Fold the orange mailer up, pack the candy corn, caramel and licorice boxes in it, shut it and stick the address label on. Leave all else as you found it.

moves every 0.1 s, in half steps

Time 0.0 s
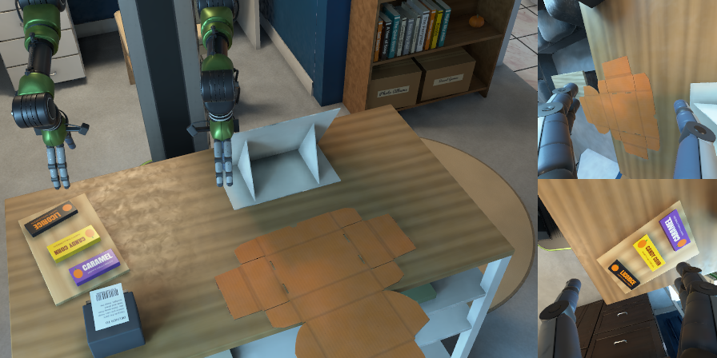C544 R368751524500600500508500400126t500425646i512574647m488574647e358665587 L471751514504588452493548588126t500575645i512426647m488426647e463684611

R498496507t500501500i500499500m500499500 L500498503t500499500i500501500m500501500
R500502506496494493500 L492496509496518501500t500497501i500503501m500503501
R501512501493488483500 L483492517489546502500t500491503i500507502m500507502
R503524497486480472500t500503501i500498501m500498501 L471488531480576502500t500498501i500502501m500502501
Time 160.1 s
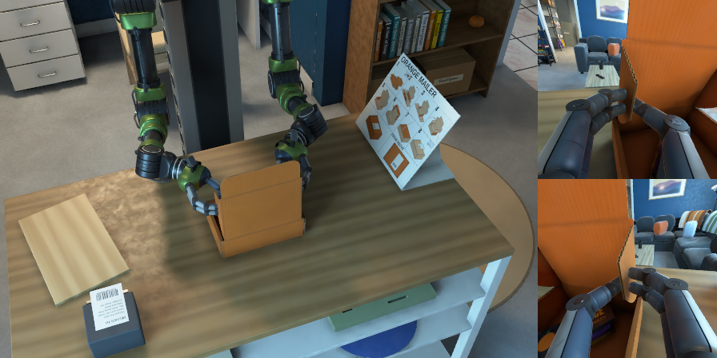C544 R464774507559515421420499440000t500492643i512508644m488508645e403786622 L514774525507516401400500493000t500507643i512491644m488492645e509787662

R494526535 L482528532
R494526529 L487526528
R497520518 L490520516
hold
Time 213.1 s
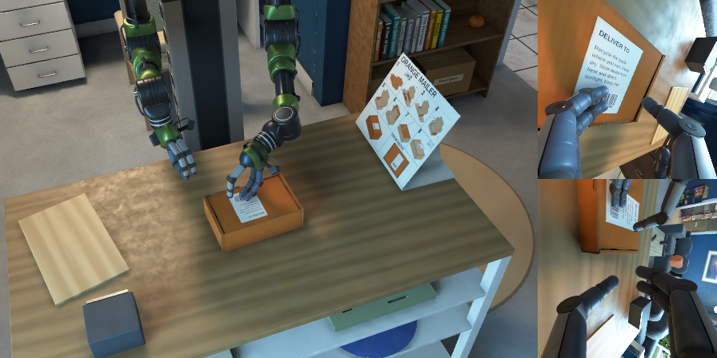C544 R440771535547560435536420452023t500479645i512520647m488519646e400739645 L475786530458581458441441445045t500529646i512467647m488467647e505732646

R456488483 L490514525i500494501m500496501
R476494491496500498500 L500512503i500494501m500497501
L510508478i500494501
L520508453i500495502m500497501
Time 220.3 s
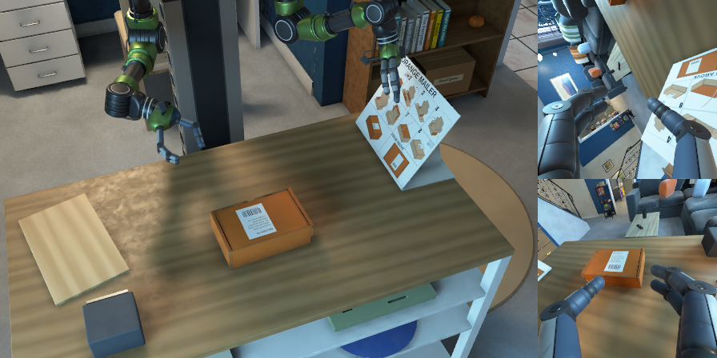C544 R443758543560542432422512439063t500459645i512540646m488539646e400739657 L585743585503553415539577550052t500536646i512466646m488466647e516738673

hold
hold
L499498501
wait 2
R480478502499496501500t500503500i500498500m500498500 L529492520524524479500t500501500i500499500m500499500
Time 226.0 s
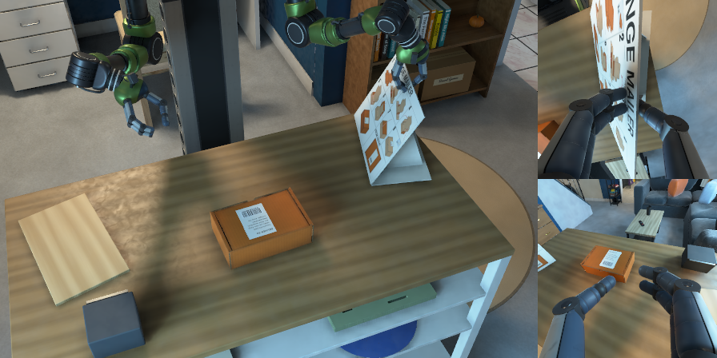C544 R425737544560551438429499430031t500475645i512524647m488524647e399739644 L596752605500600500600500490000t500510644i512491646m488494645e525734661

L401500491499556499500
L393500488500558500500
L388500485500556500500
L384502480500554500500
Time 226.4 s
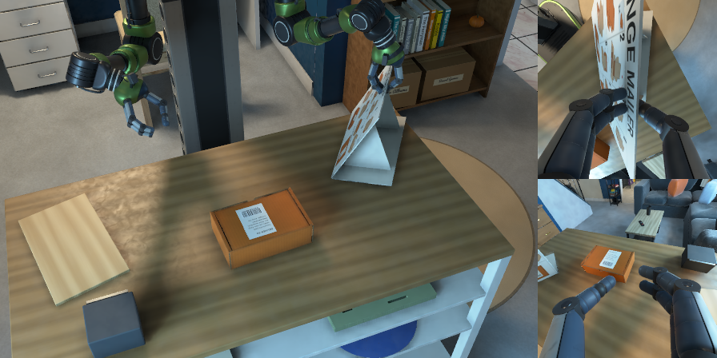C544 R425737543560551438429499430031t500475645i512524647m488524647e399739644 L578751602501600500591500459000t500509644i512491646m488494645e516737668

L381502477500552500500
L378504471500548500500
L380504467499546501500
L382504463499542501500
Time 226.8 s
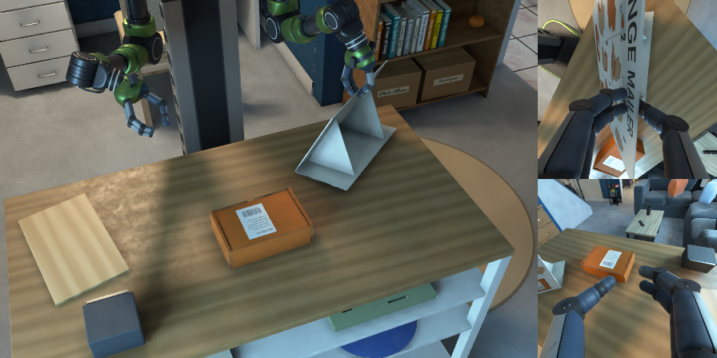C544 R425737543560551438429499430031t500475645i512524647m488524647e399739644 L559751597501600500576499435000t500509644i512492646m488494645e509739673

L384504459499540501500
L385502455500538500500
L386502449500534500500
L390502445499532501500
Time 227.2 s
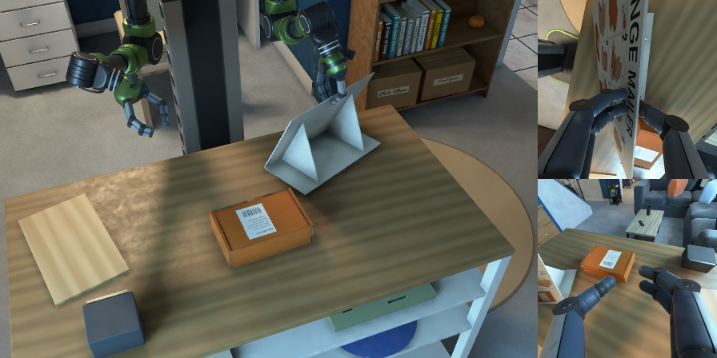C544 R425737543560551438429499430031t500475645i512524647m488524647e399739644 L539752589501600501560500420000t500509644i512492646m488493645e506739675

L392500441499530501500
L396500437499528501500
L398498433499526501500
L402500429499526501500
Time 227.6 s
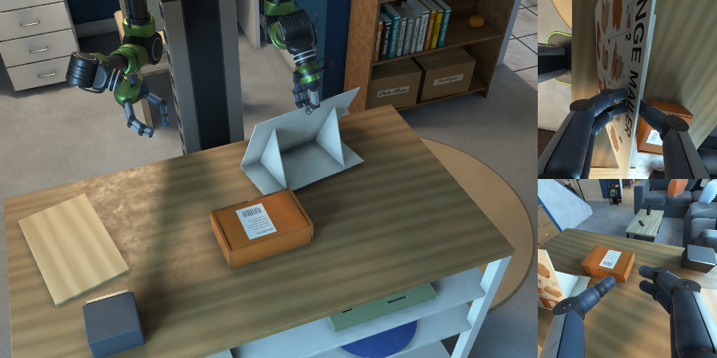C544 R425737543560551438429499430031t500475645i512524647m488524647e399739644 L522752578501600501547500412000t500509644i512493646m488493645e505739669

L405498426499524501500
L415498431499520501500
L429498440499516501500
L454506463
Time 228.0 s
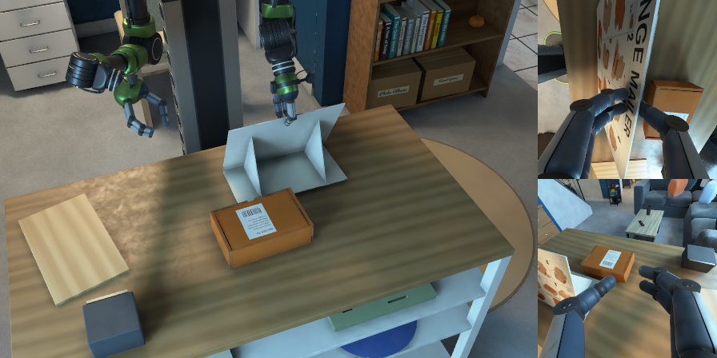C544 R425737543560551438429500430031t500475645i512524647m488524647e399739644 L508752566501600501536501407000t500509644i512493646m488492646e503737660

L478512482t500486493i500511495m500510496
L493512495497502500500t500495498i500504499m500504499
Lt500501500i500499500m500499500
L500506506t500501500i500498500m500498500
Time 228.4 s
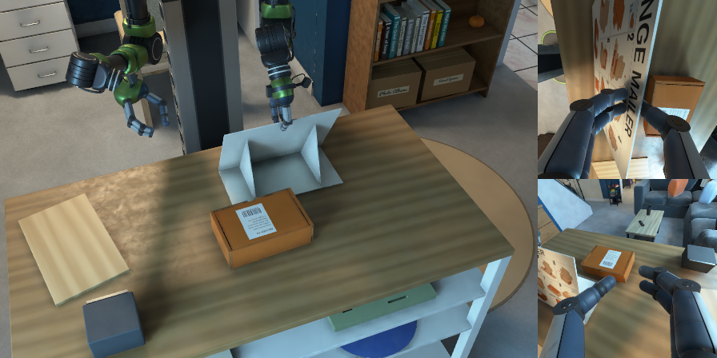C544 R425737543560550438429499430031t500475645i512524647m488524647e399739644 L506753565500600500534500406003t500512645i512492646m488492645e503736658

Lt500502499i500496500m500496500
Lt500503499i500495500m500495500
Lt500507500i500491501m500492501
Lt500508501m500493501
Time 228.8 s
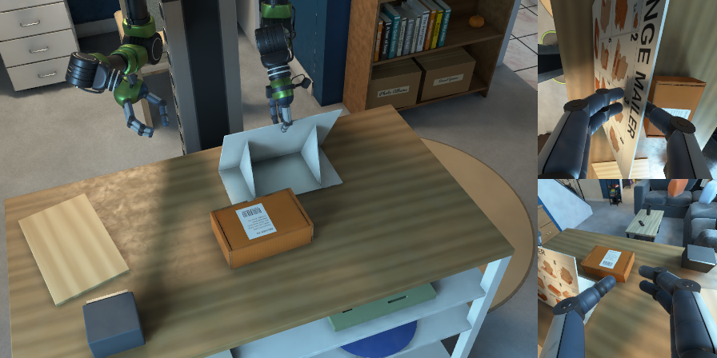C544 R425737543560551438429500430031t500475645i512524647m488524647e399739644 L506754565501600500534500406015t500518645i512485646m488486646e503736659

Lt500507501m500495501
hold
Lt500502500m500498500
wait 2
Lt500498500i500499500
Lt500497500
Lt500497500
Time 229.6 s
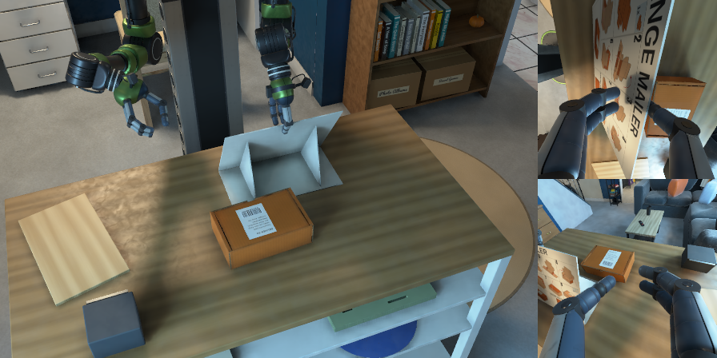C544 R425737543560550438429500430031t500475645i512524647m488524647e399739644 L506754565501600500535500406024t500522646i512481647m488481646e503736659

Lt500497500
hold
hold
L501500504
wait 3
L501484504t500502499i500498499m500497500
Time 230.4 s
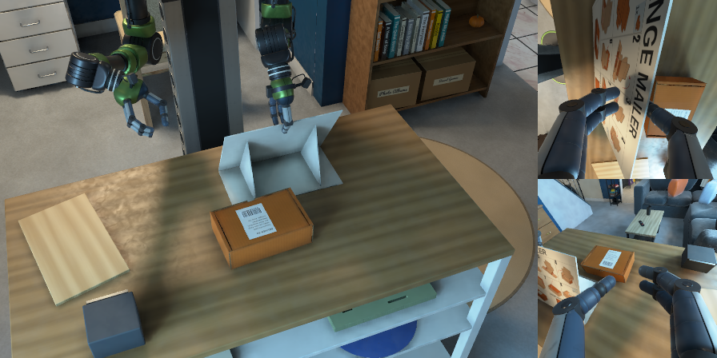C544 R425737543560550438429500430031t500475645i512524647m488524647e399739644 L506754565501600500535500406022t500520646i512481647m488481646e503737659

L501466504t500504499i500496499m500496500
L501432501t500507499i500494500m500495500
L501406501t500507500m500496500
L500388503t500506500i500496500m500496500
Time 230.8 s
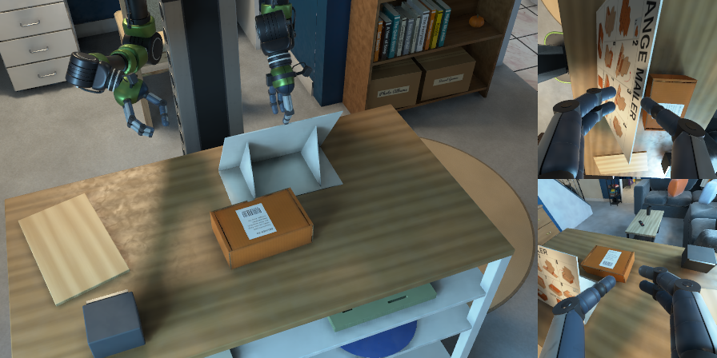C544 R425737543560550438429500430031t500475645i512524647m488524647e399739644 L507743565501600499535499406035t500528645i512476647m488476646e503735655

L500384503i500496500m500496500
L500382503t500501500
L500388503t500499500m500498500
L500420503
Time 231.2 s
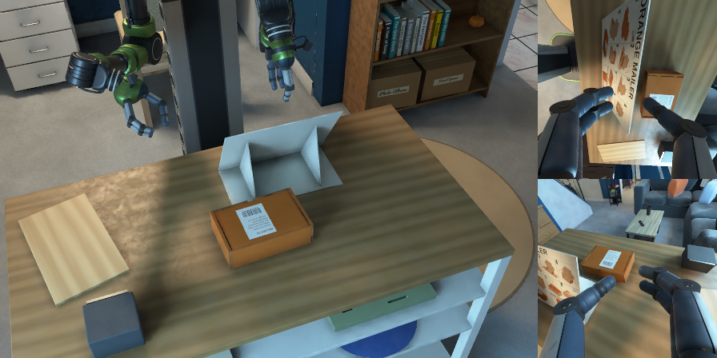C544 R425737543560550438429500430031t500475645i512524647m488524647e399739644 L506723565501600499535499406040t500530645i512473646m488473647e502731643

L500456503
hold
hold
hold
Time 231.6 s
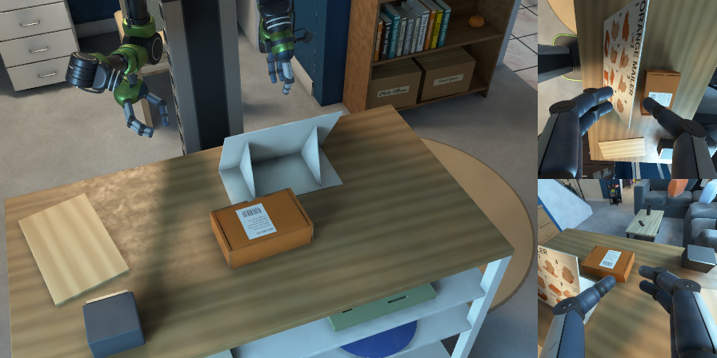C544 R425737543560550438429500430031t500475645i512524647m488524647e399739644 L506720565501600500534500406039t500529645i512473646m488472647e502729639

hold
hold
hold
hold
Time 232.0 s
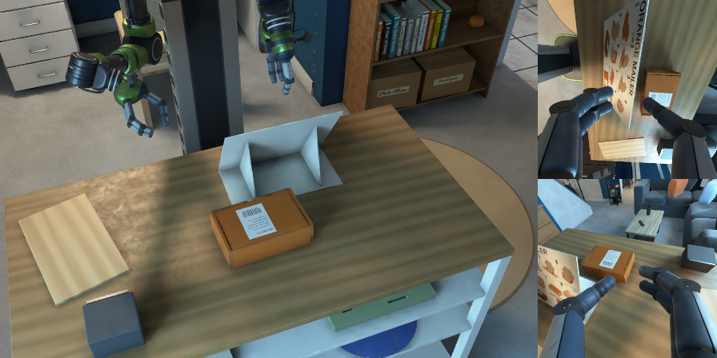C544 R425737543560551438429500430031t500475645i512524647m488524647e399739644 L506720565501600500535500406039t500529645i512473646m488472647e502729639

hold
hold
hold
hold
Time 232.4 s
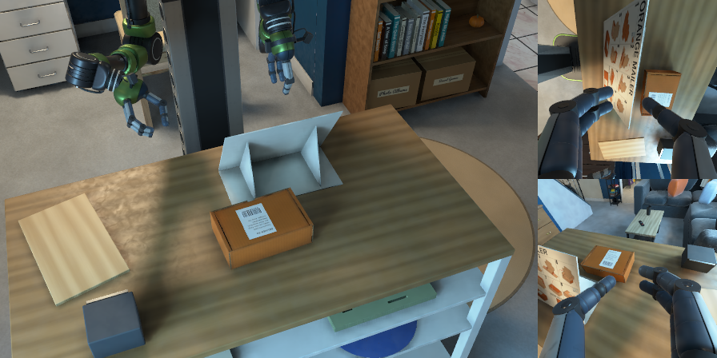C544 R425737543560550438429500430031t500475645i512524647m488524647e399739644 L506720565501600500535500406039t500529645i512473646m488472647e502729639

done
